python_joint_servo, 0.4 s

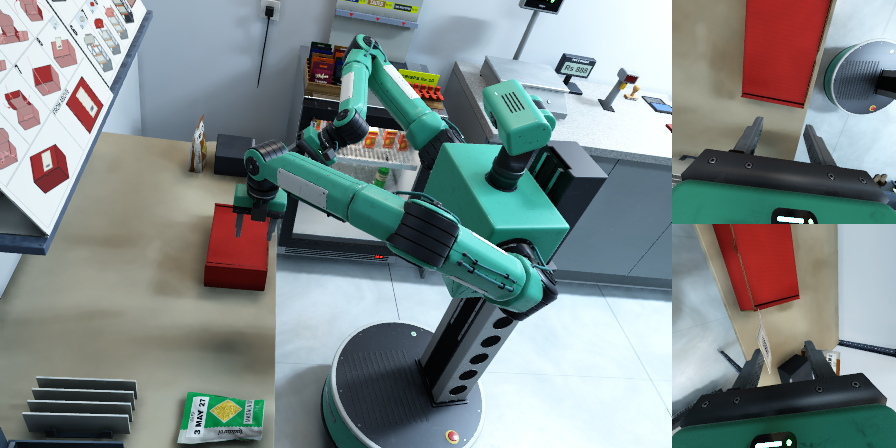R joints 123 61 -109 139 -116 82 -1, 511 -261 194, 67 -10 -73, 72 -12 68, 60. L joints 125 9 -121 79 -52 75 -42, 631 1 202, 3 -1 -100, -99 15 -3, 60. Torso joints 546. Base. Camera 799 865 1052, -29 -69 -66, -96 21 20
right.servo_j([2.145, 1.059, -1.906, 2.428, -2.019, 1.428, -0.013])
right.gripper.move(0.060)
left.servo_j([2.181, 0.158, -2.109, 1.382, -0.905, 1.307, -0.741])
left.gripper.move(0.060)
torso.move(0.546)
base.move(0.000, 0.000, 0.000)

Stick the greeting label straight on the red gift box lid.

right.gripper.move(0.030)
